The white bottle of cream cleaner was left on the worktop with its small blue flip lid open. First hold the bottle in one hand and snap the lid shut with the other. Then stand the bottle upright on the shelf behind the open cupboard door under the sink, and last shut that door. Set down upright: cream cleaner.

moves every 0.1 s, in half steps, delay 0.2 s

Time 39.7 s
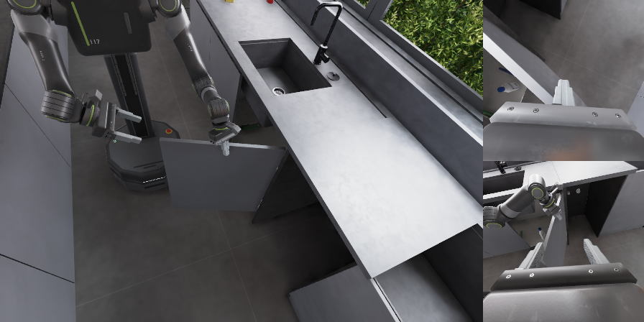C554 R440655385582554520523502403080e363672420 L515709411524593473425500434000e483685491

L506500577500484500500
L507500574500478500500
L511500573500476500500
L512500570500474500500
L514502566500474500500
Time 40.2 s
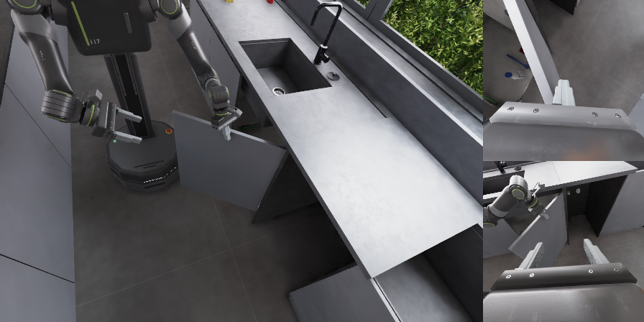C554 R441655386582554520523501403080e363672420 L516709433527594477435500424000e487688510

L519500562500476500500
L522500560500478500500
L522500556501478497500
L521500552500478496500
L521502548498478496500
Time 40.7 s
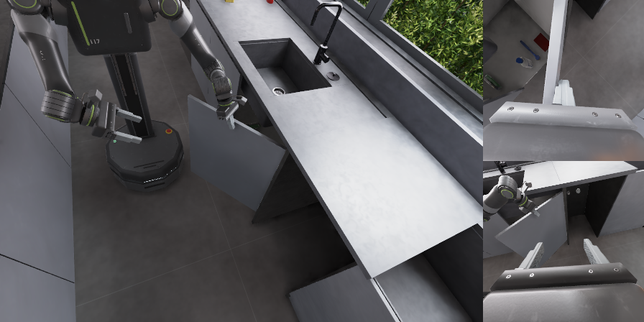C554 R440655385582554520523501403080e362672420 L522710450531593483454499411000e493685527

L524504544497480495500
L523504542498480492500
L521504539497482490500
L518506533498482487500
L519506531498482487500
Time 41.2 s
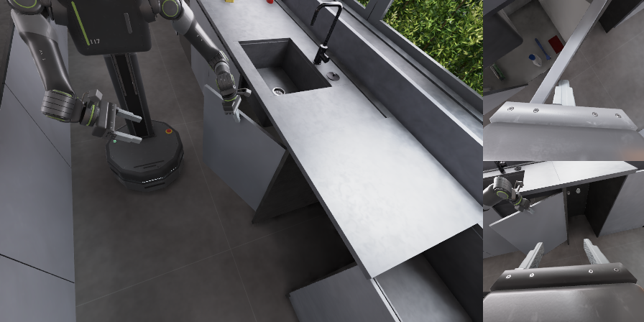C554 R441655386582554520523501403080e362672420 L529711463539592489474500404000e497681539

L519506531498484487500
L522506532498484487500
L521508530498484487500
L519506526501486488500
L517504521499488489500
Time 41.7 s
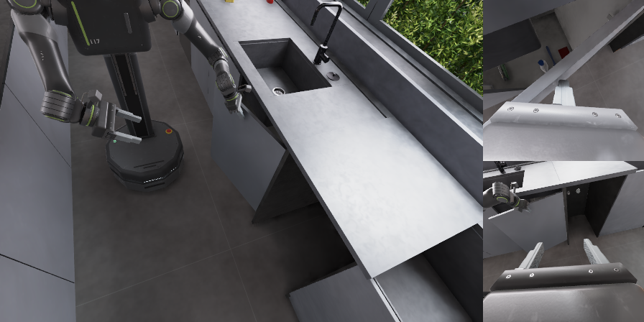C554 R440655385582554520523501403080e362672420 L535713472550586495490500401000e495681546

L519504520499488489500
L517504521502488490500
L517504521502488490500
L519504520499488489500
L519504520499488489500
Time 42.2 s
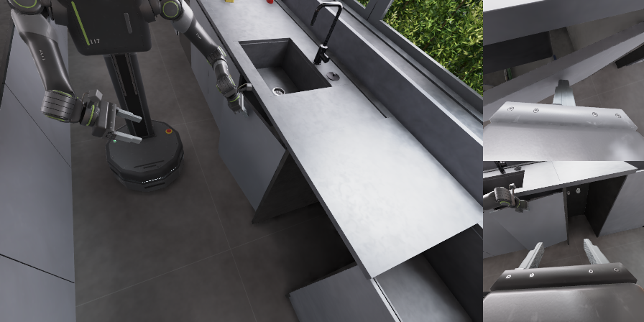C554 R441655385582554520523501403080e362672420 L541715478559581502502501400000e493681548

L517504521500488491500
L516504519500490491500
L515502517500490491500
L507500510
hold
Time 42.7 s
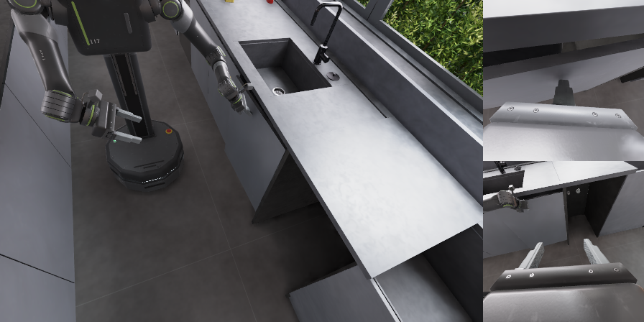C554 R440655385582554520523501403080e362672420 L546717483565575509514500401000e492682549

hold
L477490493500500500520
L454482482503500501540
L436474473502500499540
L428470470500500500540
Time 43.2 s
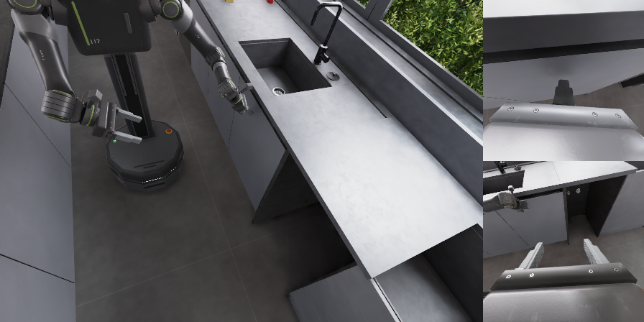C554 R441655385582554520523501403080e362672420 L546717484567574511516500401000e490683549

L438474477500500500540
L455480484500500500540
L477490493500500500535
L493496499
hold
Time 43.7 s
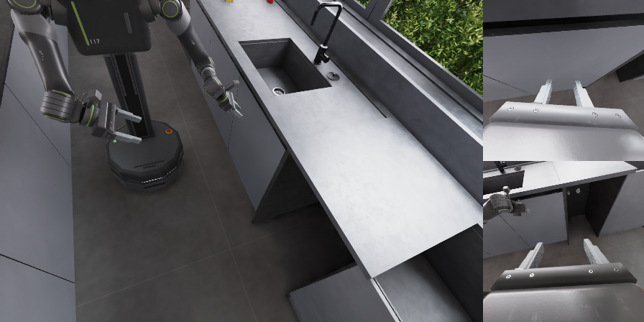C554 R440655385582554520523501403080e362672420 L529711477567574511516500401049e479692540

hold
hold
hold
hold
hold
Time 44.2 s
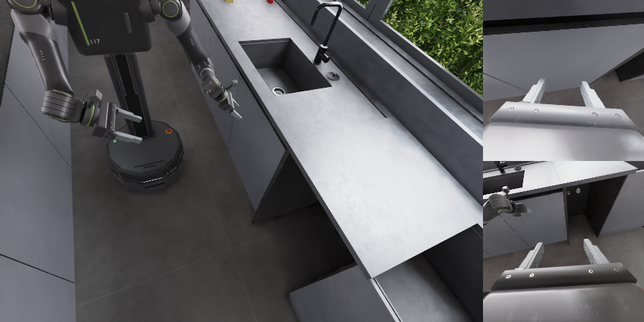C554 R441655385582554520523501403080e363672420 L529710477566574511516500401070e478693539

hold
hold
hold
hold
hold
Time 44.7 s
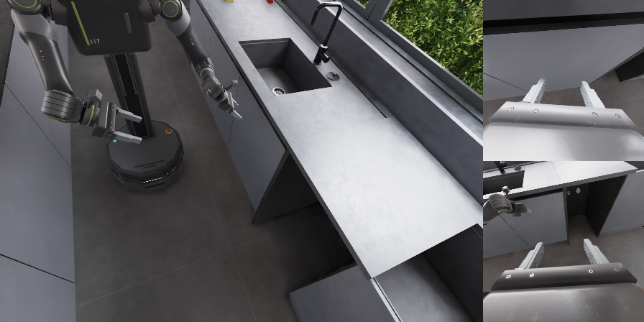C554 R441655385582554520523501403080e363672420 L529710477566574511516500401070e478693539

done
